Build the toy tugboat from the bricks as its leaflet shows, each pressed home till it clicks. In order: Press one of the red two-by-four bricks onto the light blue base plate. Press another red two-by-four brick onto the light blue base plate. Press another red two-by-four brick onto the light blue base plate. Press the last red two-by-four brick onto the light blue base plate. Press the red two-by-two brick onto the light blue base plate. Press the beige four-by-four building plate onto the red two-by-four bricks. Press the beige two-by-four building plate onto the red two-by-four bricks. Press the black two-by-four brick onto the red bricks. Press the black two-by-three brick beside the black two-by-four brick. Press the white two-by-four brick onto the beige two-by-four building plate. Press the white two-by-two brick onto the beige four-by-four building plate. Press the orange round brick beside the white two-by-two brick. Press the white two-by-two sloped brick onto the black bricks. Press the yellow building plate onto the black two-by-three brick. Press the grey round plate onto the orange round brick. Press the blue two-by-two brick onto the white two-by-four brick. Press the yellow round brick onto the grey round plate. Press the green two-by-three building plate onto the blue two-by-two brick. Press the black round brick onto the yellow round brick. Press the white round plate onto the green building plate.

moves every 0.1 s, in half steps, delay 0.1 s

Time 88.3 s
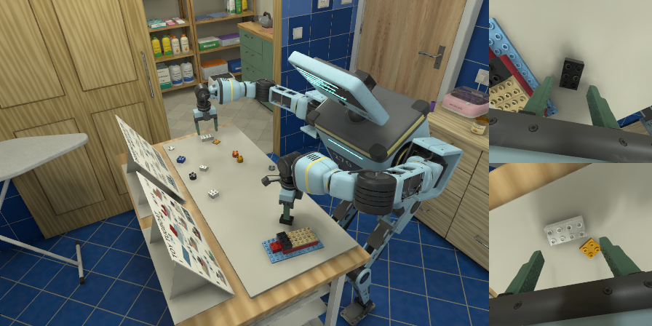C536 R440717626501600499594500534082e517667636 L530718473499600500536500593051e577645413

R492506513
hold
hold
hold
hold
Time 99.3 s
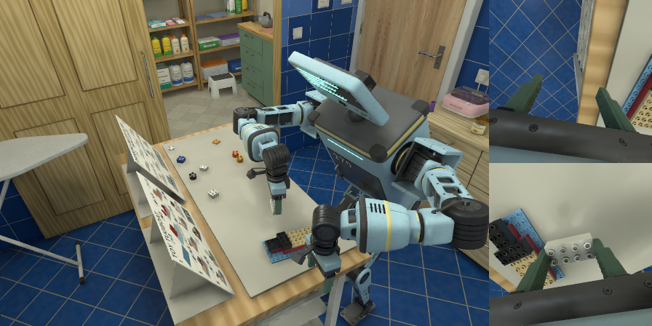C536 R520707466500600501487499599062e493659543 L543709397500600500469500595080e619647387

R547514401499476498500
R539516416498480501500
R528520439498486501500
R515520465498492501500
R505514487
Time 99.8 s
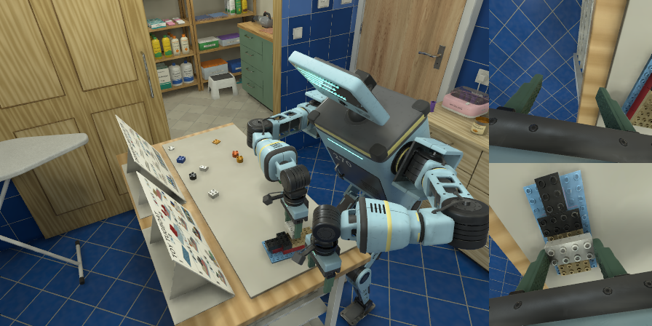C536 R532712444500600500469500595062e507661518 L543709396500600500469500595080e619647387

R499506496
hold
R500500500
hold
R500508500499498498500
R500520500499498496500
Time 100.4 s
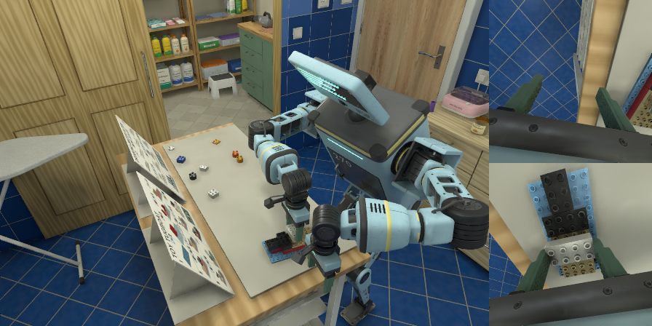C536 R532714443500600499468501595062e508661518 L543709397500600500469500595080e619647387

R500524503
R498516501
R498508501
R496508501
R494510499
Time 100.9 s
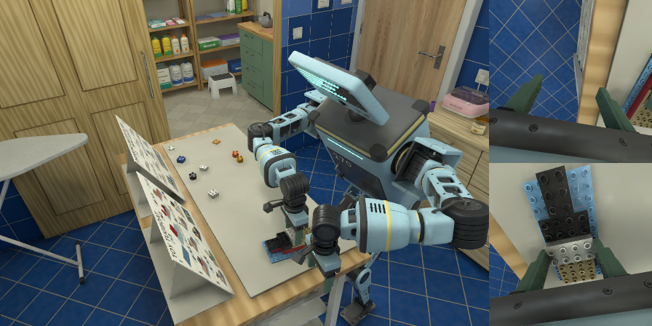C536 R532717443502600499468501595062e507664518 L543709397500600500469500595080e619647387

R495510496
R498506494
R500504493
R501512494
R502524499
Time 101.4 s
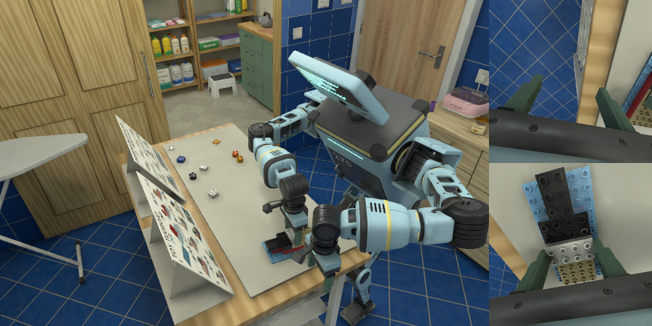C536 R531718443502600500468501595062e507664518 L543709397500600500469500595080e619647387

R501534502
R501538502
R501540502
hold
R501530502
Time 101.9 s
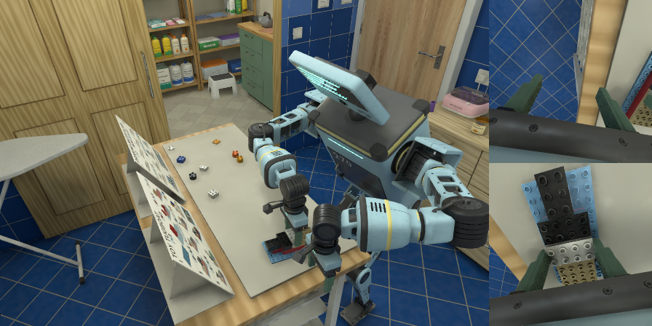C536 R531719443501600499468502595062e507665518 L543709397500600500469500595080e619647387

R501514502
R501506502
hold
R501504502
hold
hold
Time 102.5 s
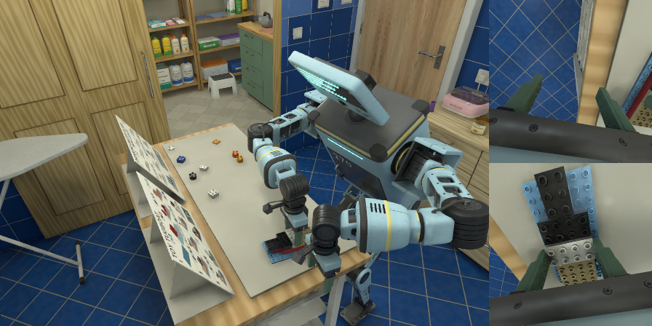C536 R531719443501600499468502595062e507665518 L543709397500600500469500595080e619647387

R500500500500500500500
hold
hold
hold
R500500500500500500514
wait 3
R500498500
R500488500
